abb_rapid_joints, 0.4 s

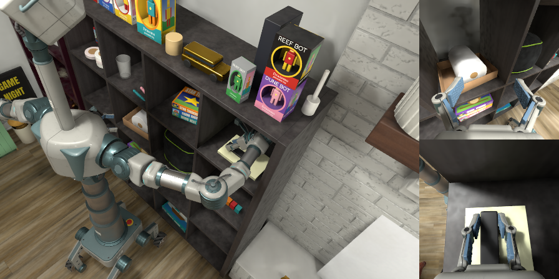R joints -22 98 28 84 -47 90 -80, 411 -490 1186, 12 59 -80, 98 -20 0, 36. L joints -22 66 -29 139 -44 -18 -96, 335 162 983, 76 -60 -26, -61 -79 3, 96. Torso joints 455. Base. Camera -418 -743 2209, 59 26 -76, 51 -85 10
T_ROB_R: MoveAbsJ [-22.5,97.8,28.0,83.5,-47.2,89.6,-79.6], vmax, fine, tool0;
T_ROB_R: g_MoveTo 36.3;
T_ROB_L: MoveAbsJ [-21.9,66.1,-29.3,138.9,-43.6,-18.2,-95.9], vmax, fine, tool0;
T_ROB_L: g_MoveTo 96.0;
Set_torso [454.6];
Set_base [0.0,0.0,0.0];

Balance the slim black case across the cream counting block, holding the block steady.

T_ROB_R: MoveAbsJ [-12.5,88.6,30.8,92.0,-54.9,97.1,-69.1], vmax, fine, tool0;
T_ROB_R: g_MoveTo 0.0;
Set_base [0.0,-0.1,0.0];
